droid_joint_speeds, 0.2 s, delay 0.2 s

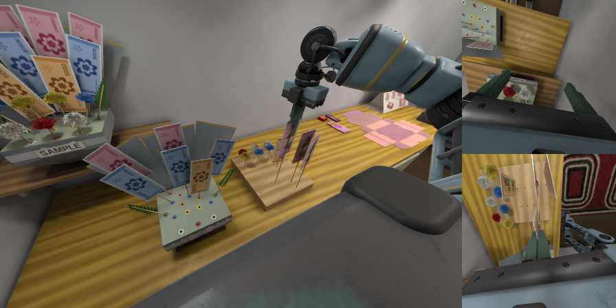R joints 131 69 -107 102 -75 101 114, 398 -414 396, 0 2 -100, -99 -14 0, 0. L joints 137 34 -107 53 -68 115 -162, 500 359 571, 0 1 -100, 1 100 1, 110. Torso joints 518. Base. Head -26 41. Camera 86 -37 650, 68 -33 -66, -43 -90 0

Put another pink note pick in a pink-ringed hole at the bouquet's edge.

[-0.02, -0.18, 0.05, -0.18, 0.19, -0.05, -1.19, 1.00, 0.01, 0.00, 0.00, 0.00, 0.00, 0.00, 0.00, 0.00, -0.001, 0.000, 0.000, 0.00, 0.00, 0.00]
